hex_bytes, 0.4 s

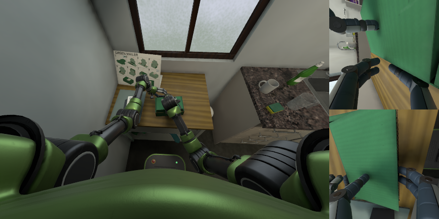R 24 763 425, 0 99 12, 5 12 -99, 62, tips 0 -42 145, 12 37 147, -12 37 147. L 1 779 550, 88 47 -7, -47 88 4, 19, tips 0 19 145, 12 -17 146, -12 -17 146. Base. Camera 864, 0 88 47, 100 0 0

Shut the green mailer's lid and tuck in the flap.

7FD80C8A65C58067F6A5480081D7F88007CC7FA8007DF7F57FC7464D0800800800CAE800800800800800800800800800800800800
